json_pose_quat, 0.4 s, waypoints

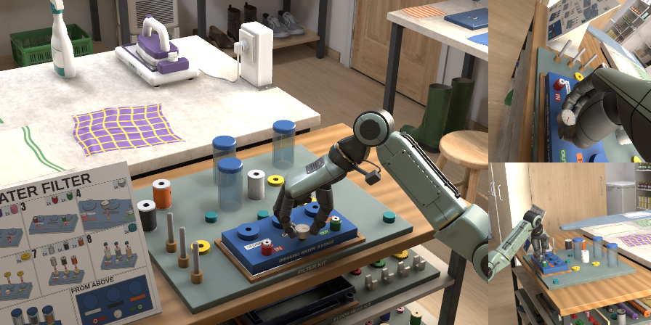R 422 242 85, 2 2 -100, 49 87 3, 25, tips 20 34 148, 31 79 150, 8 78 150, -13 51 67. Base. Camera -564 955 927, 75 -44 -49, -50 -87 0
{"arm": {"position": [0.422, 0.242, 0.085], "rotation": [0.008, 0.251, 0.968, 0.014], "gripper": 0.025, "thumb": [0.020, 0.034, 0.148], "index": [0.031, 0.079, 0.150], "middle": [0.008, 0.078, 0.150], "ring": [-0.013, 0.051, 0.067]}, "base": [0.000, 0.000, 0.000]}

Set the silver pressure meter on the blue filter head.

{"arm": {"position": [0.421, 0.242, 0.084], "rotation": [0.016, 0.505, 0.863, 0.010], "gripper": 0.010, "thumb": [0.022, 0.050, 0.144], "index": [0.029, 0.071, 0.148], "middle": [0.008, 0.073, 0.148]}}
